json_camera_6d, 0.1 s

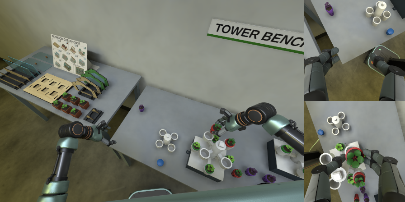R 339 143 688, -25 42 87, 63 -61 48, 39, tips 0 -28 145, 12 28 146, -12 28 147. L -235 194 744, 41 31 86, 57 65 -50, 76, tips 0 47 145, 12 -45 147, -12 -46 147. Base. Head -5 52. Camera 1634, 0 -61 -79
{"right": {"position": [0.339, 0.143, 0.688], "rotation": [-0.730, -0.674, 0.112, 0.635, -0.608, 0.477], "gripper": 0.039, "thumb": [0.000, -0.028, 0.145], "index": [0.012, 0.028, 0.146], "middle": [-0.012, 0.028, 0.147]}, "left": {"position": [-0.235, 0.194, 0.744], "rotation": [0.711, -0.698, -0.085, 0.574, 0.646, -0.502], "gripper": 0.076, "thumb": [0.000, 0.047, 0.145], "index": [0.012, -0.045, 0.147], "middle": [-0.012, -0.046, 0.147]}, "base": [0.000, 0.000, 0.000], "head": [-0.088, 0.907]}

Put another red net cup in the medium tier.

{"right": {"position": [0.325, 0.159, 0.697], "rotation": [-0.723, -0.684, 0.100, 0.639, -0.606, 0.473], "gripper": 0.024, "thumb": [0.000, -0.019, 0.143], "index": [0.012, 0.022, 0.145], "middle": [-0.012, 0.021, 0.145]}, "left": {"position": [-0.234, 0.194, 0.744], "rotation": [0.711, -0.698, -0.085, 0.574, 0.646, -0.502], "gripper": 0.076, "thumb": [0.000, 0.047, 0.145], "index": [0.012, -0.046, 0.147], "middle": [-0.012, -0.045, 0.146]}, "base": [0.000, 0.000, 0.000], "head": [-0.088, 0.908]}
